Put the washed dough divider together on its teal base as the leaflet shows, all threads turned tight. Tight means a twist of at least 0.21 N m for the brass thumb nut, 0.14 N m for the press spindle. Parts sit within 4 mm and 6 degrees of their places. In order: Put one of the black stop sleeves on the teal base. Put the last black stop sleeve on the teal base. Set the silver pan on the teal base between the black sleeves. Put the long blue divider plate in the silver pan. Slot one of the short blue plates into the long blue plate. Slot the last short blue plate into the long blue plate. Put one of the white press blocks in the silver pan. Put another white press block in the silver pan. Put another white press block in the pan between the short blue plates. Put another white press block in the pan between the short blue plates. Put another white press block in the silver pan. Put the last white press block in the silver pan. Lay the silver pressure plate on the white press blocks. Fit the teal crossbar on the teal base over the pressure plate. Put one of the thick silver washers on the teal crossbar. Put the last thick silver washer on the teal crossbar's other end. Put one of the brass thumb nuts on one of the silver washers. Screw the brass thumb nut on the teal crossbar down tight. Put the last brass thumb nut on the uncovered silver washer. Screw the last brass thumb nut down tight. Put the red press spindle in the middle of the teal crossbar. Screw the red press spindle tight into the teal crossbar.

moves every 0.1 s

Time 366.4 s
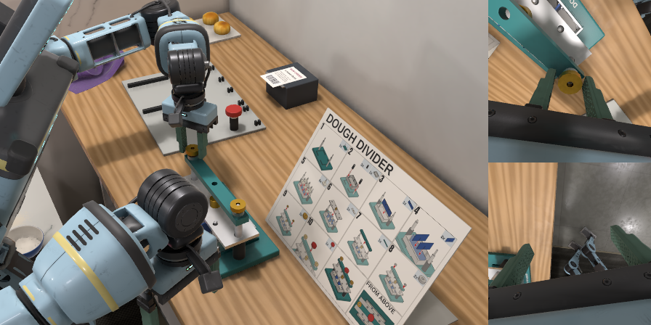C538 R476687395501600500435500424110e415653352 L468706520500600501408500538039e449661594

L499500500500447501500e499495501
L500500500500447500500
L500500500500447500500
L500500499500448500500e499495501
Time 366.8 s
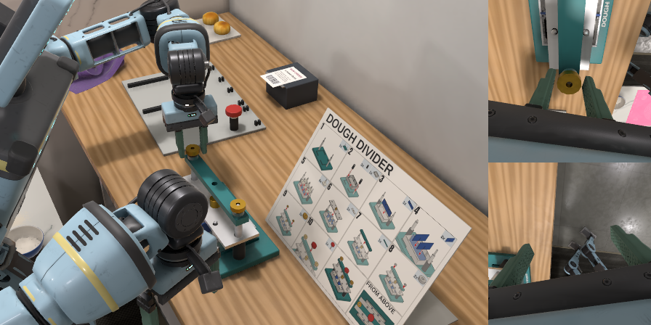C538 R476687395501600500435500424110e415654352 L468706520500600501408500462039e448660594

L500500500500447500500
L500500500500447500500e499492501
L500500500500447500500
L500499500500447500500
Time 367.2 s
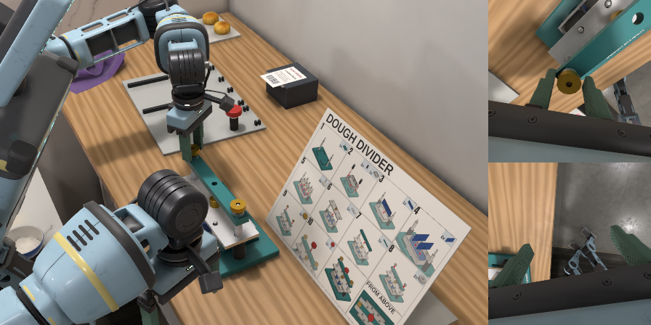C538 R476687395501600500435500424110e415653352 L468706520500600501462501407039e448657594

L500500500499448500500
L500500500499447500500e498493500
L500500500500447500500
L500500500500447500500
